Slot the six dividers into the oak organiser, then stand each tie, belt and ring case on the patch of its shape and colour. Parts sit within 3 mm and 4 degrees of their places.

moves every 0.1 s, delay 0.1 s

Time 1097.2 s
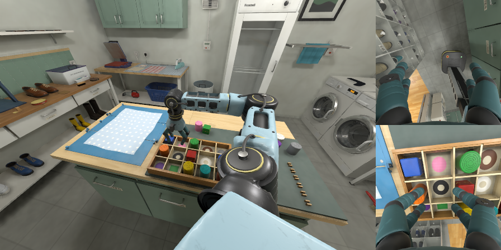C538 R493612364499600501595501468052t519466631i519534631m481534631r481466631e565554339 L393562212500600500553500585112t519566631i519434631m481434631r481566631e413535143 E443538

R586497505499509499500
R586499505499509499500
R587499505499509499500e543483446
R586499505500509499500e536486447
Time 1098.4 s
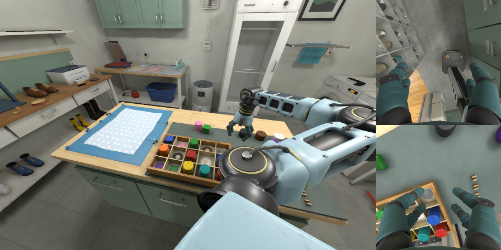C538 R571611371499600500583501444052t519466631i519534631m481534631r481466631e594545299 L393562212500600500553500585112t519566631i519434631m481434631r481566631e412535144 E443538

R586500505500507499500
R586501505501507499500
R585503505501507499500
R583507505501507499500e499513515
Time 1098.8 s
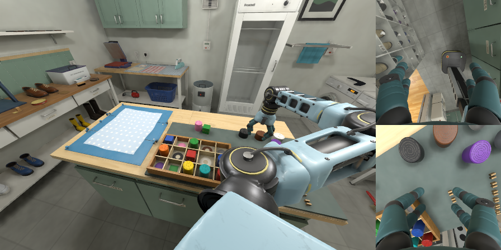C538 R598612373499600500578501438052t519466631i519534631m481534631r481466631e594546297 L393562212500600500553500585112t519566631i519434631m481434631r481566631e412535144 E443538

R577513505500507499500e496516520
R567520505e494519524
R551525504500504498500e494520524
R534528503
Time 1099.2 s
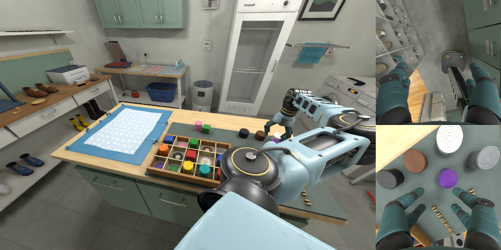C538 R620617374498600500574501433052t519466631i519534631m481534631r481466631e593552304 L393562212500600500553500585112t519566631i519434631m481434631r481566631e412535144 E443538

R520524501
R509515501
hold
hold
